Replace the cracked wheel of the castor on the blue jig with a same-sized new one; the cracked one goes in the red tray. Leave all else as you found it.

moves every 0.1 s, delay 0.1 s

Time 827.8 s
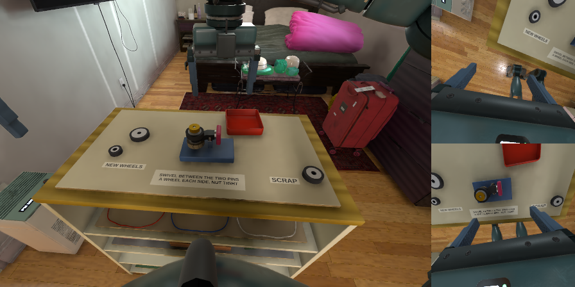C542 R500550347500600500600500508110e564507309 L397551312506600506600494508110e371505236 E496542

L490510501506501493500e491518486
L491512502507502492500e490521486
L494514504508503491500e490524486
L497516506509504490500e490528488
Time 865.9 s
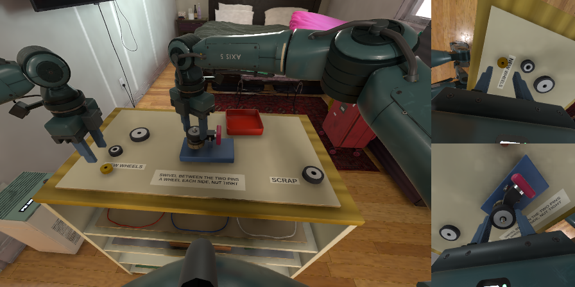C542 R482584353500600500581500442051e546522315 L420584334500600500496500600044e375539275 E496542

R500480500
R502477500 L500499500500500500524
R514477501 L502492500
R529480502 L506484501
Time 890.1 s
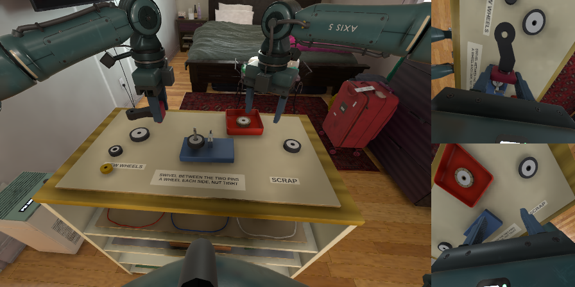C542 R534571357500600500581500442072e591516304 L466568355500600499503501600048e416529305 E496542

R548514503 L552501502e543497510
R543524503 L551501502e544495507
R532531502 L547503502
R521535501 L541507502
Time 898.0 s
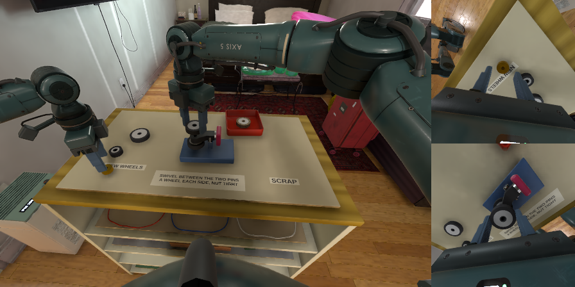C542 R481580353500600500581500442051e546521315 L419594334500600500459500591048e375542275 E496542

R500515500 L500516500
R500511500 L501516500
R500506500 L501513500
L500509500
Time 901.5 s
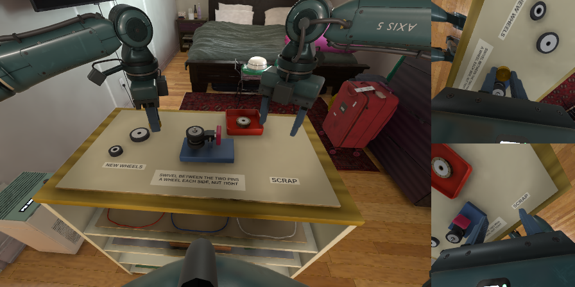C542 R539568338500600500581500442067e603514294 L463571348500600500475500597029e409530303 E496542

R530500492 L541503513501504500500e538497513
R521500495 L533505510501503500500e531498509
R513500497 L525506508500502500500e525499506
R506500498 L515508505e514503503
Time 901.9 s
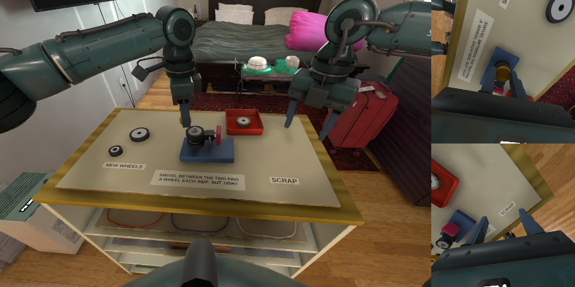C542 R550568336500600500581500442067e610517288 L479573353500600500480500598029e423530307 E496542

L506508502500501499500
L501505500
L500502500
hold
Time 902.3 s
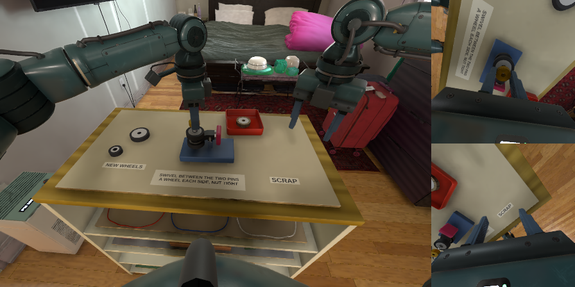C542 R551568335500600500581500442067e610517288 L482575354500600500481500598029e425531308 E496542

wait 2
L500502500
L500504500
L499505500
L499505500
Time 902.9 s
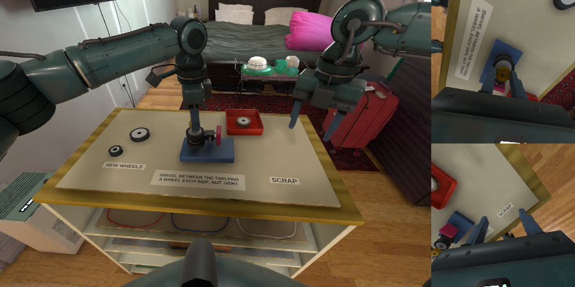C542 R551568335500600500581500442067e610517288 L482576354500600500481501598029e424532308 E496542

L500505500
L501506500
L500505500
L500503500501500500500
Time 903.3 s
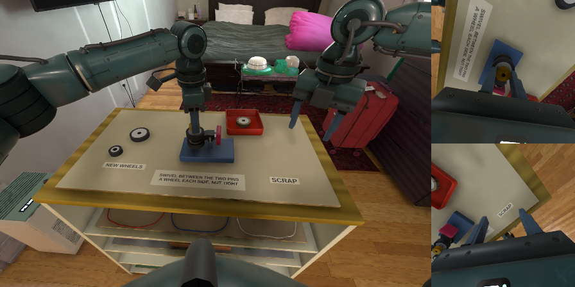C542 R551568335500600500581500442067e610517288 L482579354500600499481501598030e424533308 E496542

hold
hold
L500502500500523500500
L500502500500546500500
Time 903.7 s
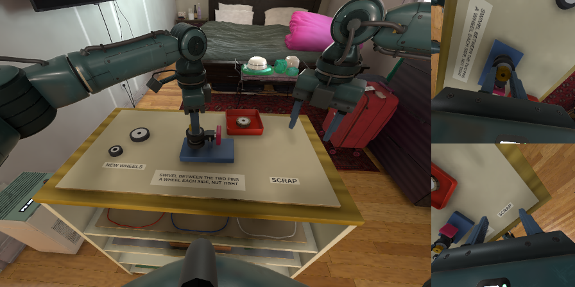C542 R551568335500600500581500442067e610517288 L482579354500600500493500600029e424533308 E496542

L500502500500555500500e499500500
L500502500499555500500
L500502501499555500500
L500502501499556500500
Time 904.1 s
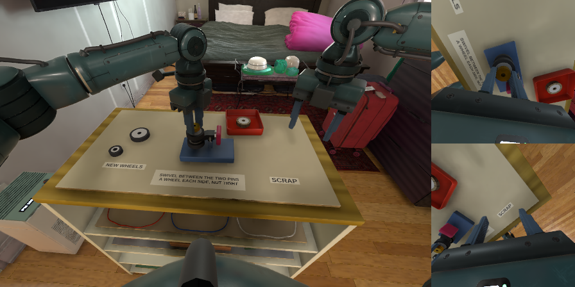C542 R551568335500600500581500442067e610517288 L482579354500600500567500574029e424534308 E496542

L500502501499556501500
L500502501500556501500e500500500
L501502501500556501500
L501502502499557501500
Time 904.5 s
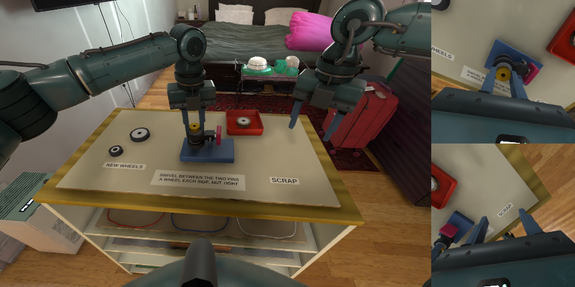C542 R551568335500600500581500442067e610517288 L481579354500600500600500501029e424535308 E496542

L501502502499556501500e502500500
L501502502500556500500
L502502501500557500500
L502502501500557500500
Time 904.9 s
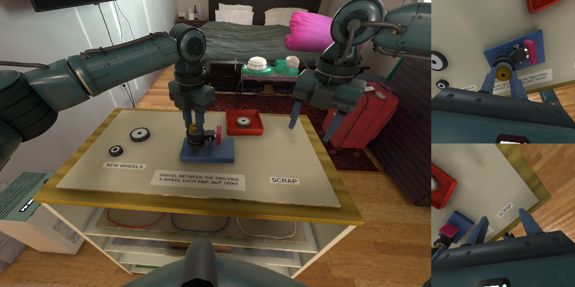C542 R551568335500600500581500442067e610517288 L481579354500600500569500427029e424535308 E496542

L502502501499556500500e501499500
L502502501499556500500
L502502501499557500500
L502502500499556500500
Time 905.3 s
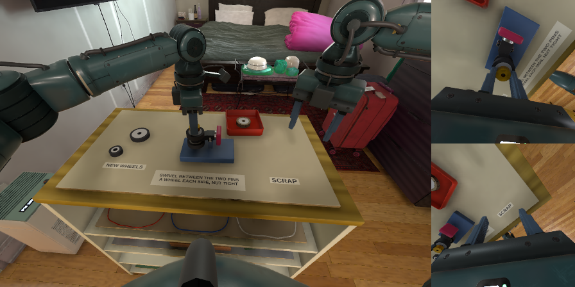C542 R551568335500600500581500442067e610517288 L481579354500600500493500400029e424535308 E496542

L502502500499556500500
L502502499499556500500e500499500
L502502499499556500500
L502502499498557501500
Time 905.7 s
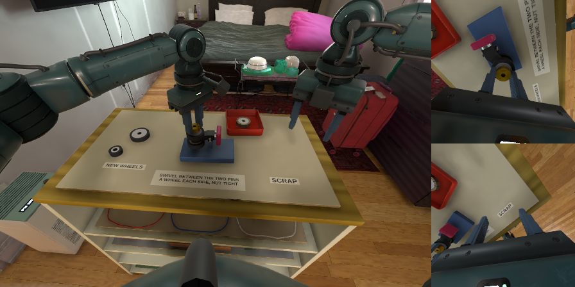C542 R551568335500600500581500442067e610517288 L481579355500600501424501436029e423535308 E496542

L502502499498557501500
L501502498499556501500
L501501498499557501500e499499499
L500501498499554501500
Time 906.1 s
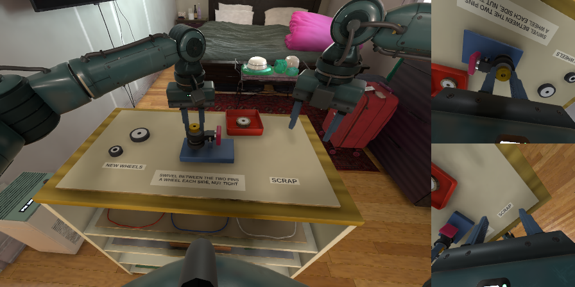C542 R551568335500600500581500442067e610517288 L481579355501600501401500513029e424536308 E496542

L500501498499538501500
L500502498499521501510
L500502498499510501509
L500501499
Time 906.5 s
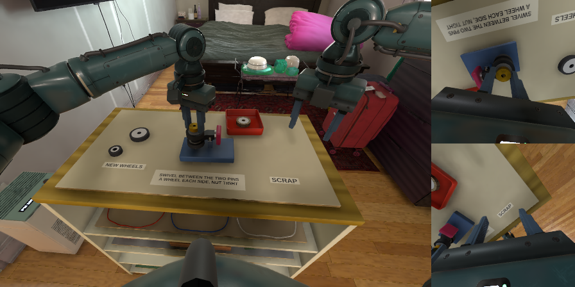C542 R551568335500600500581500442067e610517288 L481580354501600500413500549038e424536308 E496542

hold
hold
hold
L500500500500477500500
L500500500500453500500e499497499
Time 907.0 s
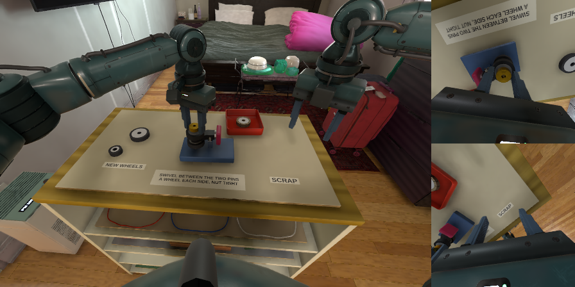C542 R551568335500600500581500442067e610517288 L481580354500600500412500547038e424536308 E496542

L500500500501443500500
L500499501501443500500
L500500500500444500500
L500500500500444500500e501498500
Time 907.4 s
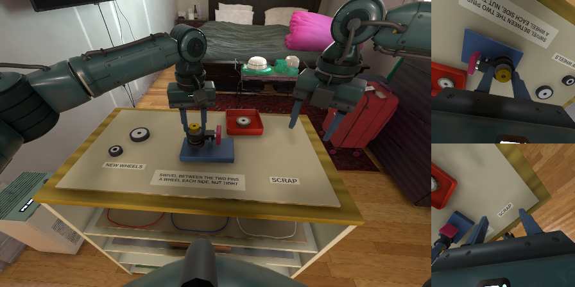C542 R551568335500600500581500442067e610517288 L481579354500600500405500468038e424536308 E496542

L500500500501443500500
L500499500501443500500
L500500500501443499500e499499500
L500500500501444499500
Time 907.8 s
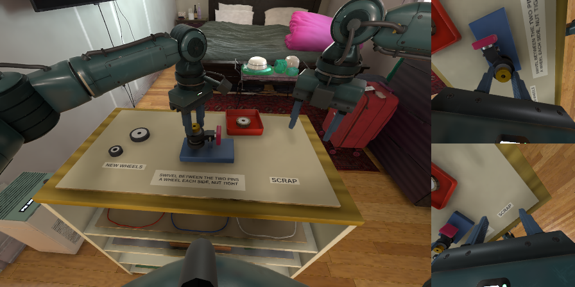C542 R551568335500600500581500442067e610517288 L481579354500600500461500408038e424535308 E496542

L500500500500444500500
L500500500500444500500e501499500
L500500500500444500500
L500499500501443500500
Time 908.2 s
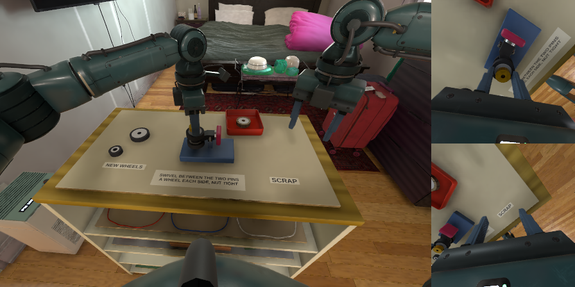C542 R551568335500600500581500442067e610517288 L481579354500600500541500409038e424535308 E496542

L500500500501444500500e500499500
L500500500501444500500
L500500500501443499500e501497501
L500500500500443499500
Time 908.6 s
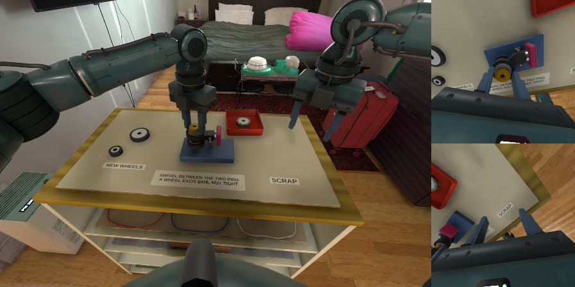C542 R551568335500600500581500442067e610517288 L481579354500600500595500470038e424535308 E496542

L500500500500444499500
L500500500501443500500e499498499
L500500500501444500500
L500499500501444500500
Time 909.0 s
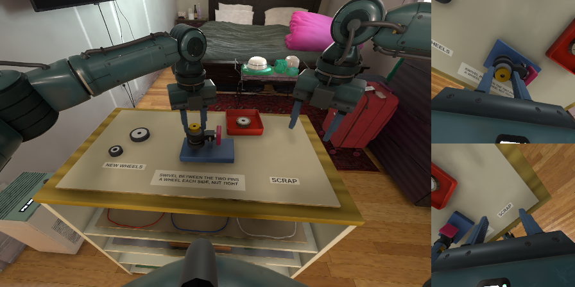C542 R551568335500600500581500442067e610517288 L481579354500600500586500551038e424534308 E496542

L500499500500444499500e500497500
L501500500500444499500
L500500501501444500500
L500501500501448500500
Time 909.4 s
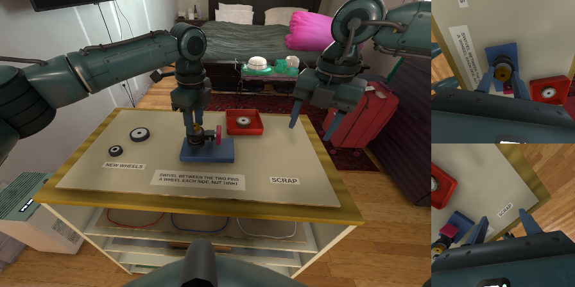C542 R551568335500600500581500442067e610517288 L482579354500600500521500598038e424533308 E496542

L500500500500467500500
L500500500500487500500
hold
L500500500500500500487
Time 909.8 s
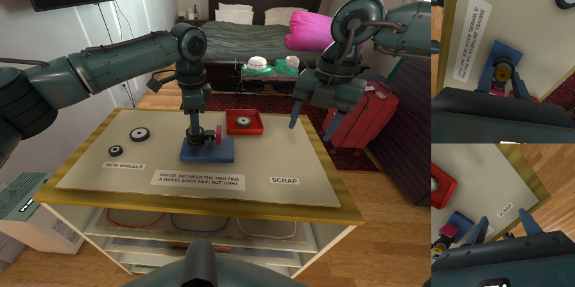C542 R551568335500600500581500442067e610517288 L482579354500600500481500598038e424534308 E496542

hold
hold
hold
L500500500500504500500
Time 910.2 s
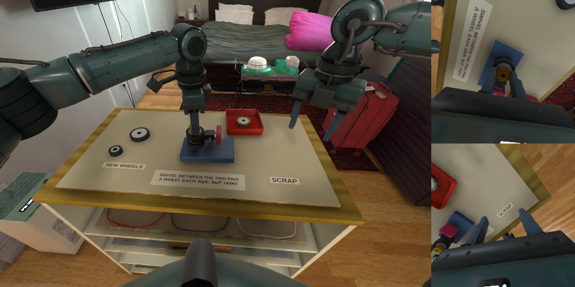C542 R551568335500600500581500442067e610517288 L482579354500600500481500598029e424534308 E496542

L500500500500523500496e500497500
L500500500500544500500
L500500501500553500500
L500500501499555500500
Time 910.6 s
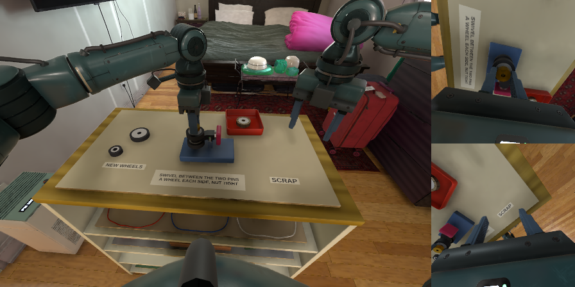C542 R551568335500600500581500442067e610517288 L482579354500600500523500597029e424534308 E496542

L500500501499556500500e499499499
L500500501499555500500
L500500501499556501500
L500500501499555501500
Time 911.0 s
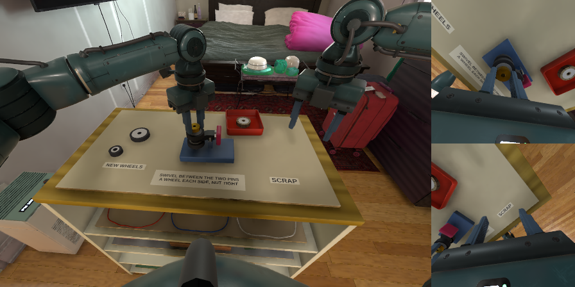C542 R551568335500600500581500442067e610517288 L481579354501600500587499549029e424534308 E496542

L500500501500555501500
L500500501500555501500e501497500
L501500502499556501500
L501500501500555501500
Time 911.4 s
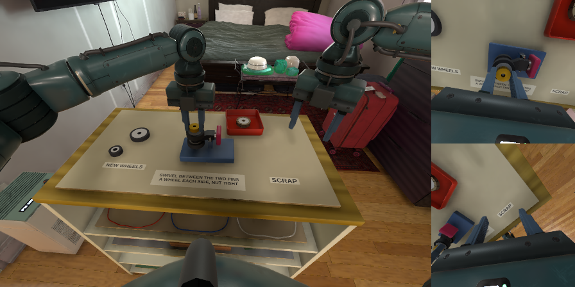C542 R551568335500600500581500442067e610517288 L481579354501600500595499470029e424534308 E496542

L501500501500556501500
L501500501500556500500
L501500501500555500500e500500500
L501500501500555500500
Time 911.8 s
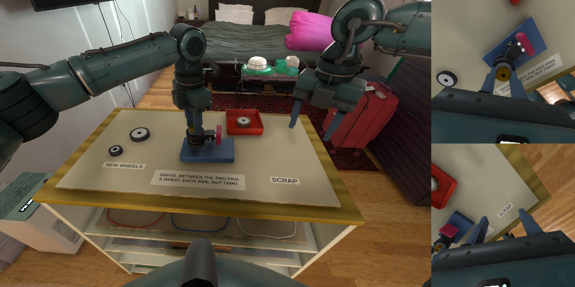C542 R551568335500600500581500442067e610517288 L481579354500600500543500410029e424535308 E496542

L501500501499556500500
L501500501499556500500e501499500
L501500500499555500500
L501500500499556501500
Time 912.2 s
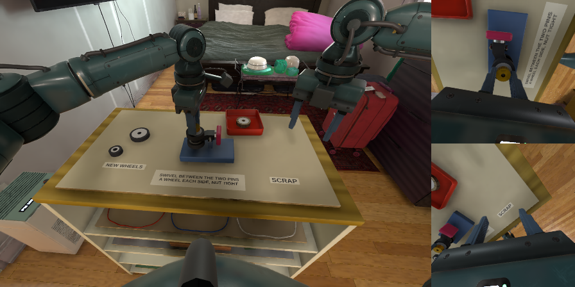C542 R551568335500600500581500442067e610517288 L481580354500600500464500407029e423535308 E496542

L501500500499556501500
L501500500499555501500e502498500
L501500500499556501500
L500500500499556501500
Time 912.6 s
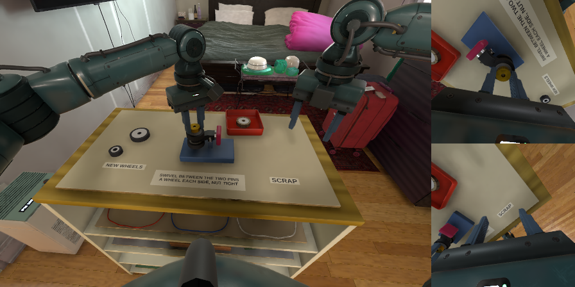C542 R551568335500600500581500442067e610517288 L481579355501600501407501463029e424535308 E496542

L500500500499556501500
L500500500499553501500e501499500
L500500500499538501500
L500500500500521501510
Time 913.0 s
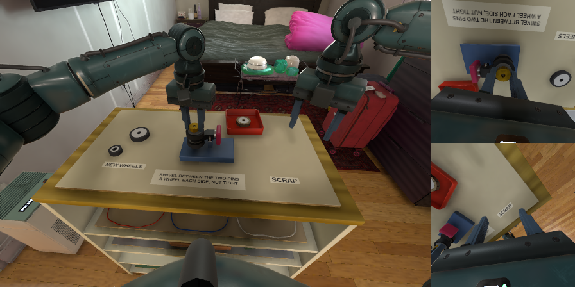C542 R551568335500600500581500442067e610517288 L481580354501600500408501539029e424536308 E496542

L499500500500509501509
hold
hold
hold
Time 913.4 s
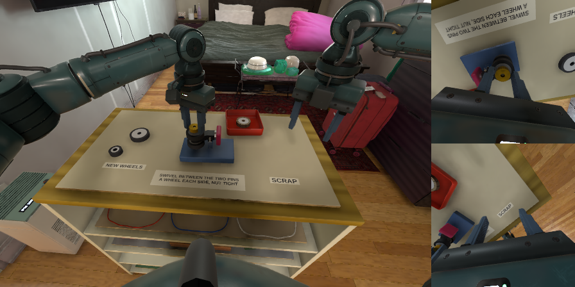C542 R551568335500600500581500442067e610517288 L481580354500600500413500550038e424536308 E496542

hold
L501500500500476500500
L501500500501453500500
L500501500501445500500e500498500
L500500500501444500500
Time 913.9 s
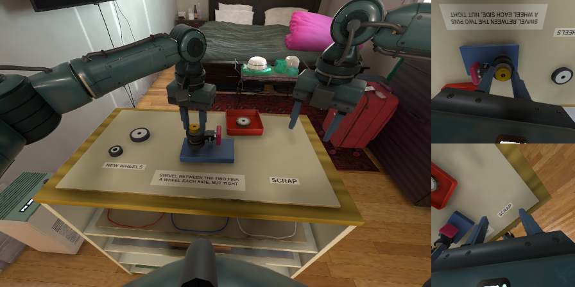C542 R551568335500600500581500442067e610517288 L481580354500600500400500509038e424536308 E496542

L500499500500443499500
L500500499500443499500e501499501
L500501500500444500500
L500500500501444500500
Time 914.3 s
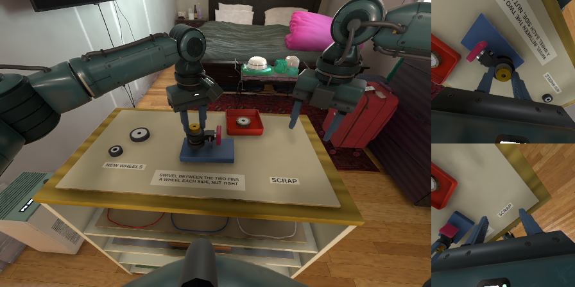C542 R551568335500600500581500442067e610517288 L481580354500600500427500432038e424535308 E496542

L500500500501444500500e500498500
L500500500500444500500
L500499500500443500500
L500500500501443500500
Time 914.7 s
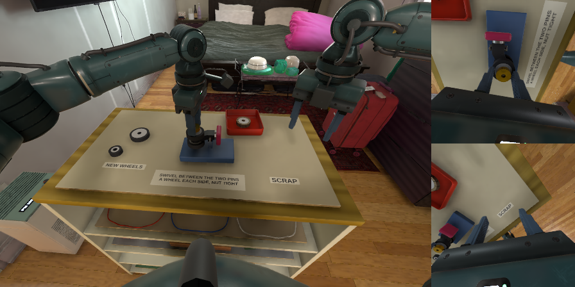C542 R551568335500600500581500442067e610517288 L481580354500600500501500400038e424535308 E496542

L500500500501444500500e500499500
L500500500501444499500
L500500500501444499500e499497500
L500500500500444500500
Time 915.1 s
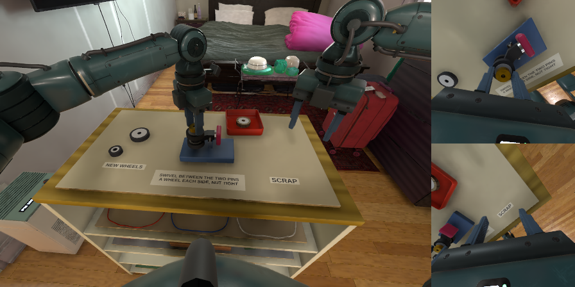C542 R551568335500600500581500442067e610517288 L481579354500600500575500434038e424535308 E496542

L500500500500444500500
L501500500501443500500e501499500
L500500500501444500500
L500500500501443499500
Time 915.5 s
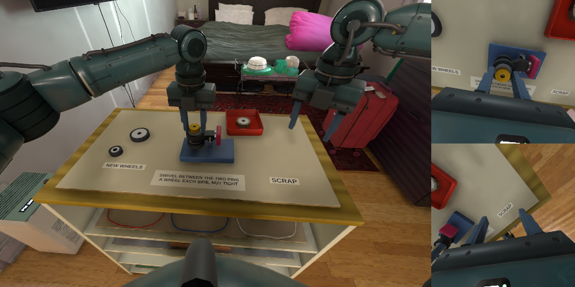C542 R551568335500600500581500442067e610517288 L481580354499600500599500511038e424535308 E496542

L500500500501444499500e499499500
L500500500500443500500
L500500500500444500500e500495499
L501500500501444499500
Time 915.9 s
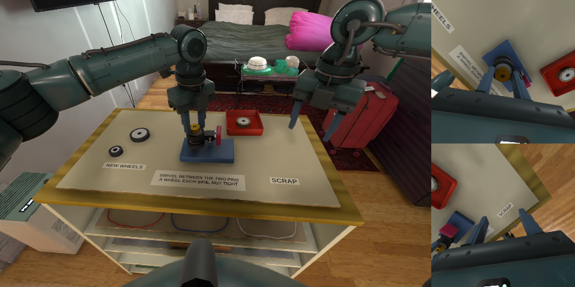C542 R551568335500600500581500442067e610517288 L481580354500600500559500581038e424534308 E496542

L500499500501444500500
L500500499500448500500
L500501500500467500500
L500500500501487500500
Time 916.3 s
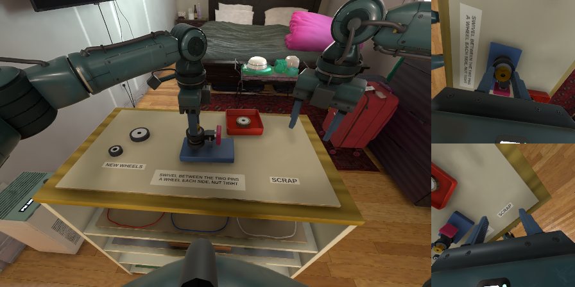C542 R551568335500600500581500442067e610517288 L482579354500600500486500599038e424534308 E496542

hold
L500499500500500500488
hold
hold
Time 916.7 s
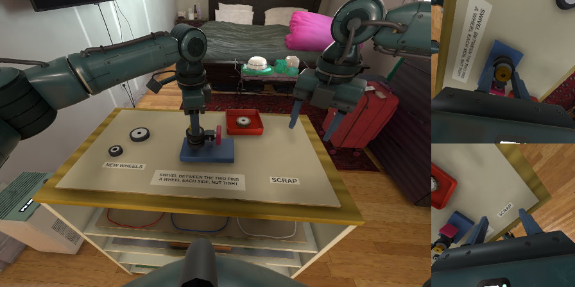C542 R551568335500600500581500442067e610517288 L481579354500600500481500598030e424534308 E496542

hold
L500500500500504500500
L500500500500523500495
L500500500500544500500e499500500
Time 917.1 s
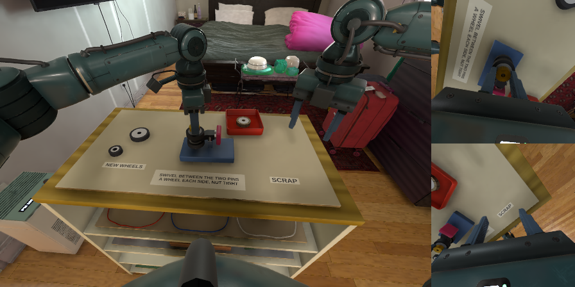C542 R551568335500600500581500442067e610517288 L481579354500600500487500599029e424534308 E496542

L500500500499553500500
L500500501499555500500
L500500501499556500500e501498500
L500500501499555501500
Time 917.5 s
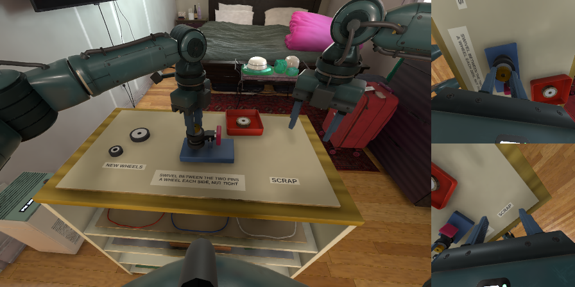C542 R551568335500600500581500442067e610517288 L481580354500600500560499580029e424534308 E496542

L500501501499555501500
L500501501499555501500
L500500501499556501500
L500500501499555501500e501500500
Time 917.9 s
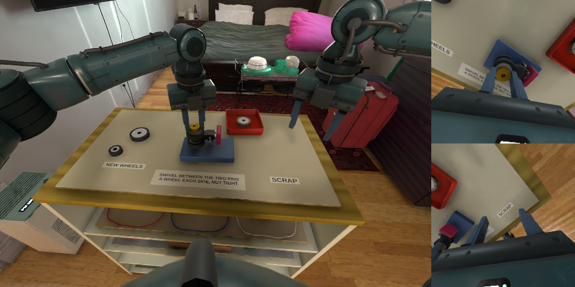C542 R551568335500600500581500442067e610517288 L481579354500600500599500511029e424535308 E496542

L500501501499556501500
L501501501500556501500
L501501501500556501500e501499500
L501501501500556501500
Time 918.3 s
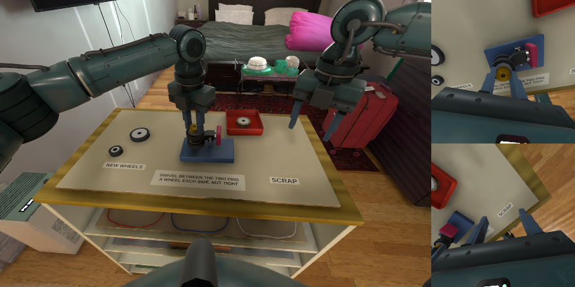C542 R551568335500600500581500442067e610517288 L481580354501600500576500435029e424535308 E496542

L501501501500556501500
L501501501500556501500
L501501501500556501500e501499500
L501501501499555500500
